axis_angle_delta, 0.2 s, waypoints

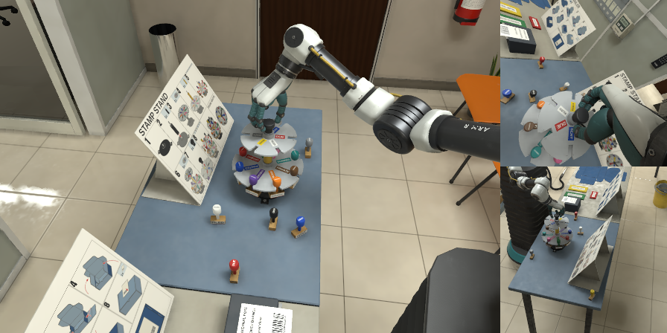R 562 -436 255, 0 0 -100, 61 79 0, 36, tips 15 21 124, 24 72 125, 7 73 125, -9 40 66, -21 39 59. Base. Camera 303 319 888, 27 -65 -71, -93 -37 -1

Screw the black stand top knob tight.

position: 0.1 -0.1 0.0; rotation: 0.01 0.01 1.00 12.5; gripper: 3.6; thumb: 0.0 -0.1 0.0; index: 0.0 0.0 0.0; middle: 0.0 0.0 0.0; ring: 0.0 0.0 0.0; little: 0.0 0.1 -0.1
base: 0.0 0.0 0.0
